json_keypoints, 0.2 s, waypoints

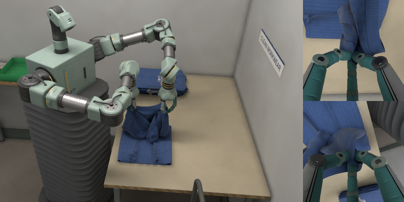R 312 136 1013, -3 5 -100, -89 46 5, 4, tips 0 -14 145, 6 1 147, -10 2 146. L 481 220 1013, -3 6 -100, -87 50 5, 3, tips 0 4 146, 10 -7 144, -8 -9 147. Base. Camera 974 -894 1936, -38 72 -58, 87 49 4
{"right": {"points": [315.6, 129.4, 1132.3, 322.8, 130.3, 1011.9, 301.2, 141.4, 1013.2], "thumb": [0.0, -14.1, 144.5], "index": [6.5, 0.8, 146.7], "middle": [-9.5, 2.5, 146.1]}, "left": {"points": [483.9, 213.1, 1133.0, 470.8, 226.0, 1013.9, 490.8, 214.5, 1012.6], "thumb": [0.0, 4.2, 146.4], "index": [10.2, -6.9, 144.0], "middle": [-8.5, -8.6, 147.1]}, "base": [0.0, 0.0, 0.000]}

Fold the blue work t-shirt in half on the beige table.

{"right": {"points": [328.4, 101.9, 1108.5, 342.0, 104.0, 987.0, 300.8, 125.0, 991.6], "thumb": [0.0, 7.0, 131.9], "index": [-26.8, -15.8, 117.5], "middle": [22.8, -13.2, 119.1]}, "left": {"points": [496.8, 185.7, 1108.9, 470.6, 210.8, 992.1, 512.2, 187.0, 987.5], "thumb": [0.0, -21.8, 128.0], "index": [-15.4, 9.2, 123.9], "middle": [23.3, 13.0, 118.5]}}
